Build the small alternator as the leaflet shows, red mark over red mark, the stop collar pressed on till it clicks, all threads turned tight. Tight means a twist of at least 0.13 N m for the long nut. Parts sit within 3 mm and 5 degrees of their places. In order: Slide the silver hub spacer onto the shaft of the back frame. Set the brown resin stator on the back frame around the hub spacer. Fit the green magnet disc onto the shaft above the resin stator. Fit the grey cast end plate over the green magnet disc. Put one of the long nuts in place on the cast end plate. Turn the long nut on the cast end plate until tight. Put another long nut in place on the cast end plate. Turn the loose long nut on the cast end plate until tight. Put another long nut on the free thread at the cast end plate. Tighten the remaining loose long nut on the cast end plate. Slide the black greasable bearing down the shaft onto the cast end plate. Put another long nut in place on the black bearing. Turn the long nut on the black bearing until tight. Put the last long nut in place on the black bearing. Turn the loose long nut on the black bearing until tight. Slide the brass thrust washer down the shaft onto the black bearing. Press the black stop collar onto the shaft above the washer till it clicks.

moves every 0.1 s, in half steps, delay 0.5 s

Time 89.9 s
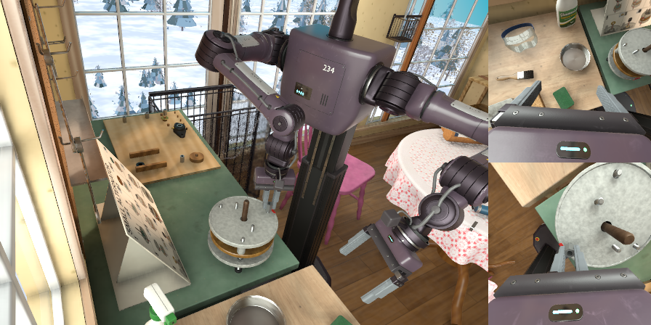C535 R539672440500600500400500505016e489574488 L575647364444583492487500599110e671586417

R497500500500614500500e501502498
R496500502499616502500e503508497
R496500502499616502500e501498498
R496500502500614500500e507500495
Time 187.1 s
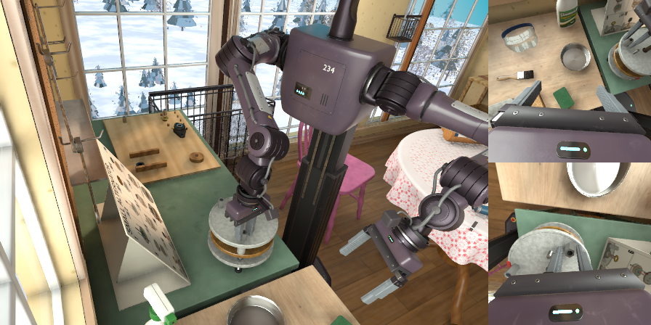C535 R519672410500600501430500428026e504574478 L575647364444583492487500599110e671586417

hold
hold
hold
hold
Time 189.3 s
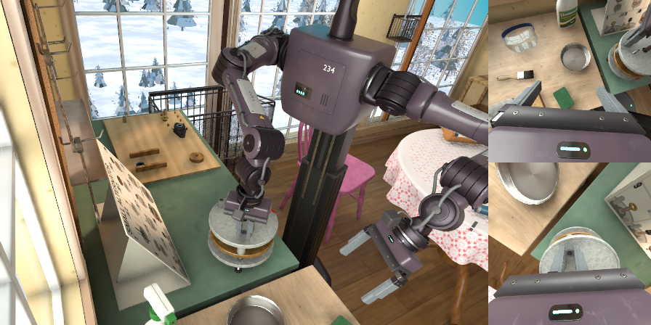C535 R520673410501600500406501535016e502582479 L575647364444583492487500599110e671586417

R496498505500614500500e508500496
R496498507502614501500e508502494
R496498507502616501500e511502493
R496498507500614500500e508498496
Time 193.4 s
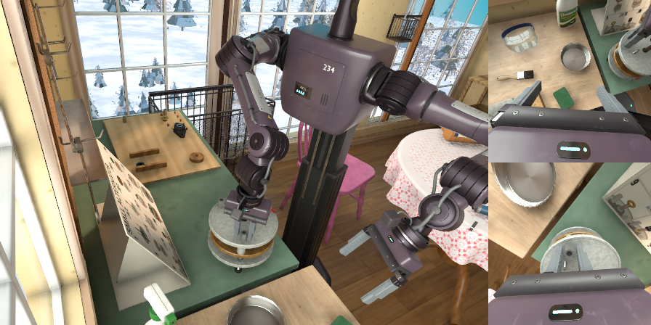C535 R519673410500600500402500518026e504574478 L575647364444583492487500599110e671586417

R499500504500386500500e505508497
R500498503500394500474
R499498504500434500500
hold
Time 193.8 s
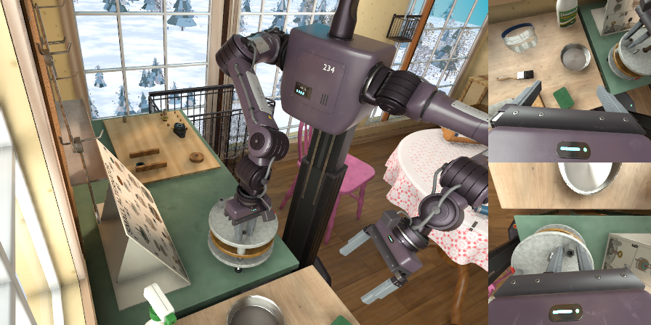C535 R519673410500600500423500436026e505573478 L575647364444583492487500599110e671586417

hold
R500498506501500498500
hold
R500498506500500500500
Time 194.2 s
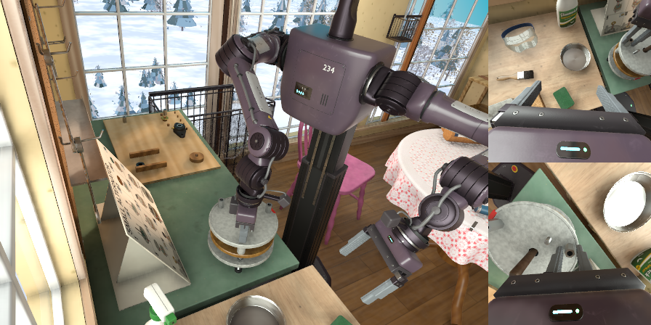C535 R519673410500600500497500400026e505572478 L575647364444583492487500599110e671586417

hold
hold
R500498506500548500500
R500498506500598500500
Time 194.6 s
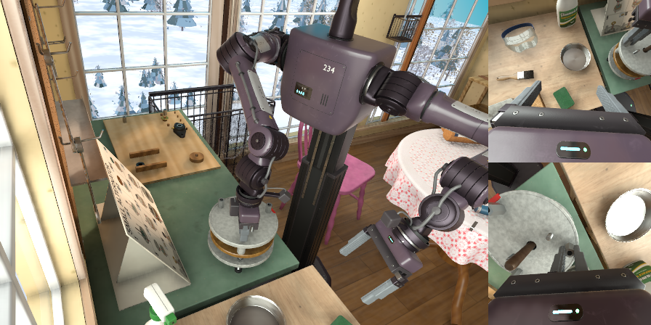C535 R519673410500600500507500400016e505572478 L575647363444583492487500599110e671586417

R500498506500614500500
R502498504500614500500
R502498504500614500500
R502498504500614500500
R500498503500614500500e502520494
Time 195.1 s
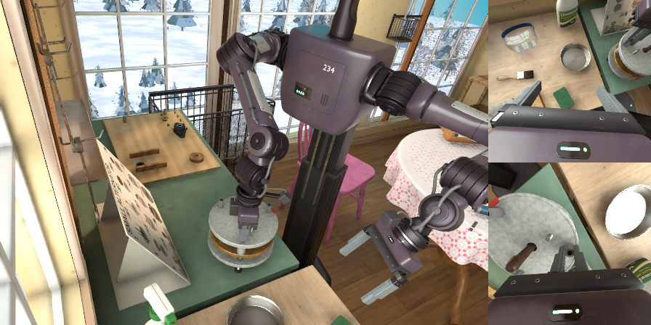C535 R519673410500600500493500400016e505573479 L575647364444583492487500599110e671586417

R500498503500616500500e505506494
R500498503500616500500e508500494
R500498503500614500500e508502494
R499498504500614500500e507504495
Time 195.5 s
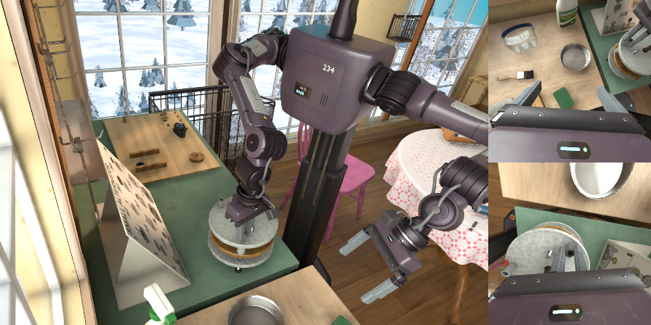C535 R519673410500600500419500441016e502579479 L575647364444583492487500599110e671586417

R497498503499614502500e507502495
R497498503500614500500e509498495
R497498503500616500500
R497498503500616500500e508508496
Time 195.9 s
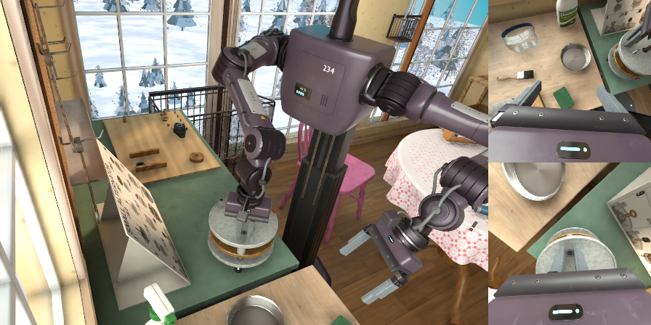C535 R520673410500600500403500525016e502581479 L575647364444583492487500599110e671587417

R496498505500614500500e508496496
R496498505500614500500e508494496
R498498506500616500500e507502495
R498498506500616500500e509508495 Le495498496
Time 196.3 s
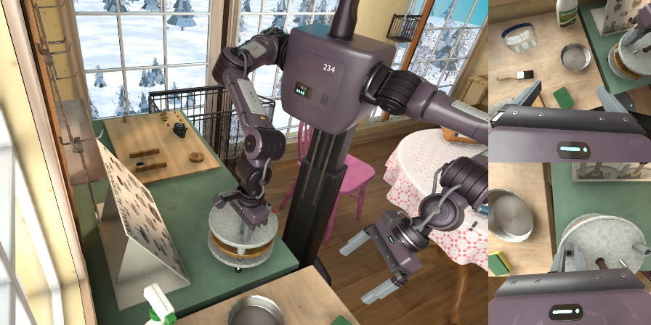C535 R520673410500600500456500590016e502581479 L575647364444583492487500599110e671586417

R498498506500614500500e508502496
R498498506500614500500e507500495
R498498506500614500500e507502495
R499498507500614500500e507506495
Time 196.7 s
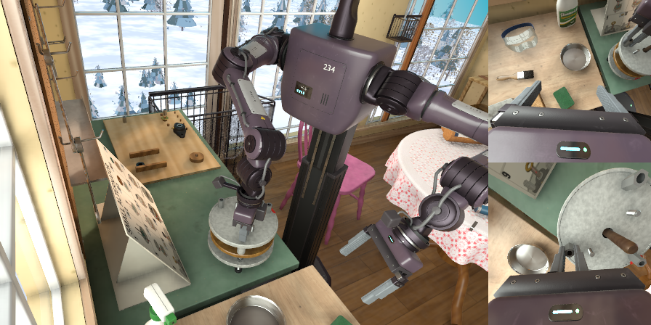C535 R520673410500600500540500591016e502581479 L575647363444583492487500599110e671586417

R499498507500606500510
R499498507500566500500
R499498507500524500500
hold
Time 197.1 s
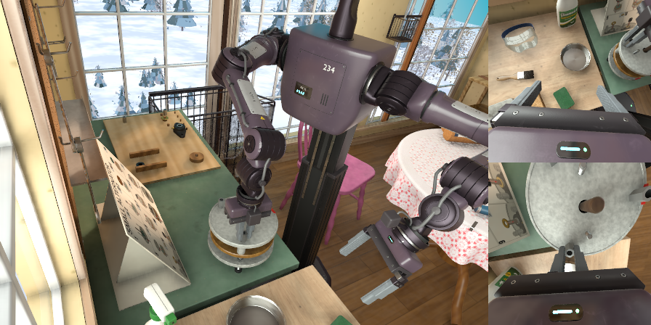C535 R520673409500600500596500527016e502582479 L575647363444583492487500599110e671586417

hold
hold
hold
hold
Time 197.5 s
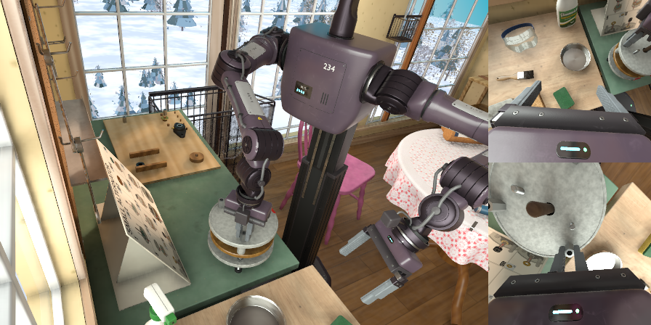C535 R519673409500600500591500458016e502584479 L575647363444583492487500599110e671586417

R502498504500450500500
R502498504500402500500e514478493
R502498504500388500500
R499496504500386500500
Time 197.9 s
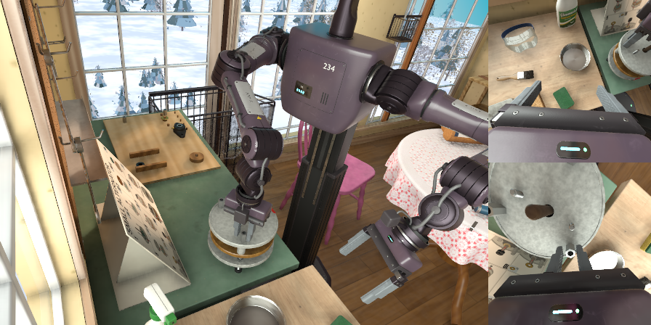C535 R519673410500600500590500456026e501584479 L575647364444583492487500599110e671586417

R500496503500384500500e519472493
R499500504500386500500
R499500504500386500500e515488494
R499498504500386500500e508500496
